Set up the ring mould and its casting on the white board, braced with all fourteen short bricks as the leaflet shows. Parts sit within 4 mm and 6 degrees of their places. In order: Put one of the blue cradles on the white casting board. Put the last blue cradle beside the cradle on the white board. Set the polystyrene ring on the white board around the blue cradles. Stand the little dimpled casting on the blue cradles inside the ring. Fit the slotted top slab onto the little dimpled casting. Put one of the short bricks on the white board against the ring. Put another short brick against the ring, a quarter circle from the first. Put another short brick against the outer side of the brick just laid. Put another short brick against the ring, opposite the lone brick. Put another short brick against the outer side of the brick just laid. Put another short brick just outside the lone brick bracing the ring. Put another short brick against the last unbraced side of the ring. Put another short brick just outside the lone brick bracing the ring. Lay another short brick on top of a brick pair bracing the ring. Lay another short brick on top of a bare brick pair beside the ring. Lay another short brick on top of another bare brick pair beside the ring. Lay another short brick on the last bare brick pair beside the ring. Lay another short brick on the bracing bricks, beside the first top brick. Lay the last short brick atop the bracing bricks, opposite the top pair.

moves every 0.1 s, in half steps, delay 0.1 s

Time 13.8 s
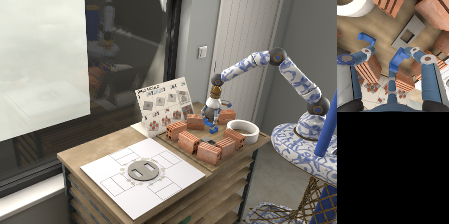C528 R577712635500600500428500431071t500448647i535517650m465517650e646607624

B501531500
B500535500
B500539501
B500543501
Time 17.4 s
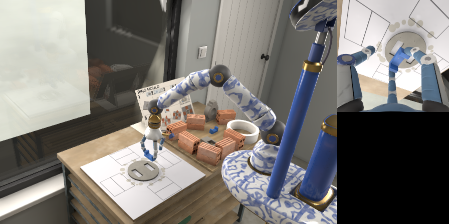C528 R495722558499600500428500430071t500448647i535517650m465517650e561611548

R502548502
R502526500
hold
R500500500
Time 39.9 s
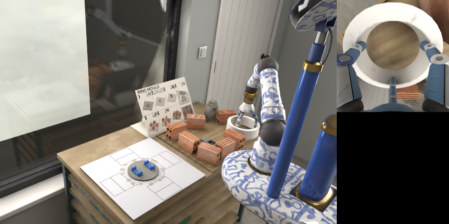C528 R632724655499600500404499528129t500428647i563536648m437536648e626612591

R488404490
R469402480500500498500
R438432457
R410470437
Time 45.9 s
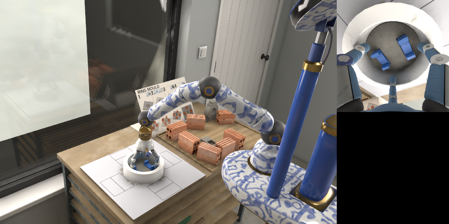C528 R485731548499600500404499527116t500436647i558534648m442533648e551621539

R516446527502502500500t500509500i492495499m508495499
R531444553502504500500t500507500i491495500m509495500
R546456578504508497500t500504500i490494500m510494500
R556472597507512496500t500504500i490494500m509495500
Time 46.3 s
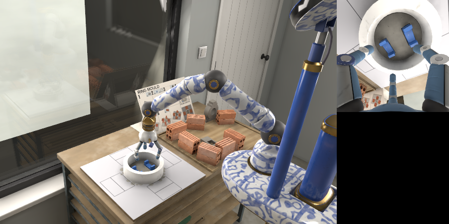C528 R489720556499600501404499529096t500445647i549528647m452528647e556614541

R560480606509514496500t500505500i496498500m504498500
R561482608509514494500t500506500i496498500m503498500
R559480609509514494500t500499499i495497499m506497499
R558482607509514494500t500511498i480488496m520489496
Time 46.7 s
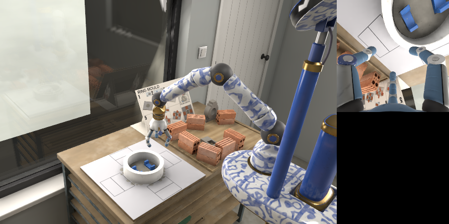C528 R500716576502600507407499538082t500450647i542525647m458524647e563609548

R560480606509516494500t500502500i498498500m502499500
R560480606509516494500i505502501m495503501
R558482607509514494500t500497501
R558482607509514494500
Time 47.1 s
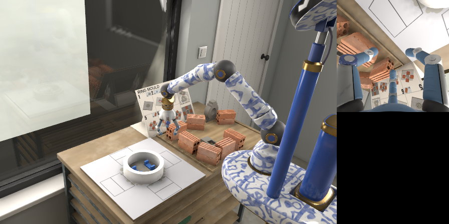C528 R514712601507599513413500548072t500454647i537521647m463522646e567607554

R558482607509514494500m498501500
R560482606509514494500
R560480606509514494500i500501500
R558480607509514494500
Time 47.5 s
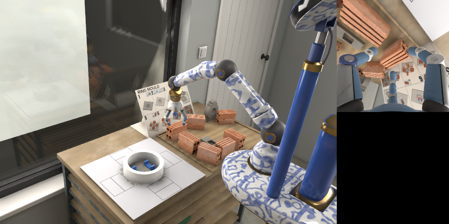C528 R527708624512598517418500557077t500453647i541523647m460523647e571609562

R558482607509514494500
R558482607509514494500
R559482609509514494500
R556482607507514495500
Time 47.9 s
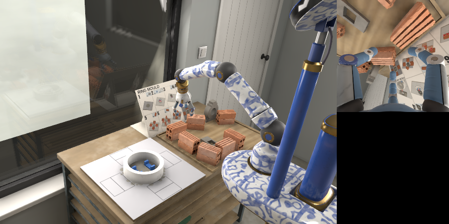C528 R539704647519596521424500565077t500453647i540523647m460523647e573615572

R555484603507512495500
R551484594507510495500
R539488574505506497500
R526492550
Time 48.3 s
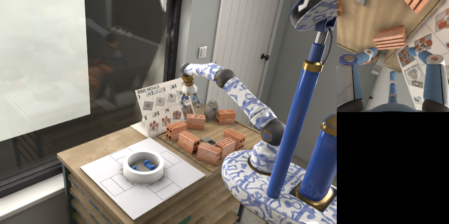C528 R550700668524594523430501572077t500453647i540523647m460523647e577627584

R513496524
R504498507502500500500
hold
hold
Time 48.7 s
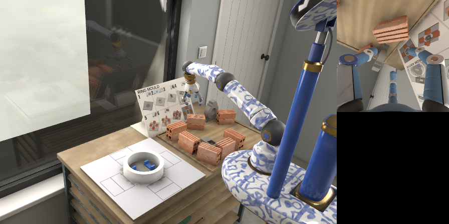C528 R553699672524594524430500572077t500453647i540523647m460523647e578633588

hold
B500494500
B500483500
B500470500
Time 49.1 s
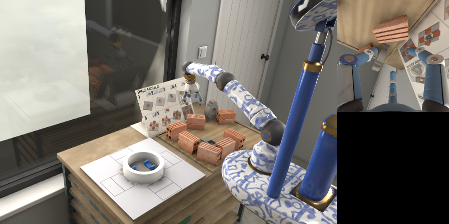C528 R553699673525594524430500572077t500453647i540523647m460523647e579633588

B501460499
B501452499
B501448500
B500446500
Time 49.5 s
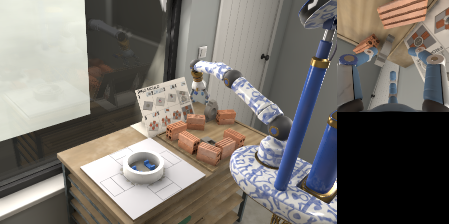C528 R566700686525594524431500572077t500453647i540523647m460523647e590633600

B500449499
B500455499
B501464500
B501474500
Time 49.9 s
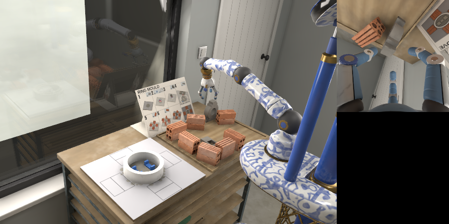C528 R581700701524594524431500572077t500453647i540523647m460523647e605633614

B500487500
hold
hold
hold
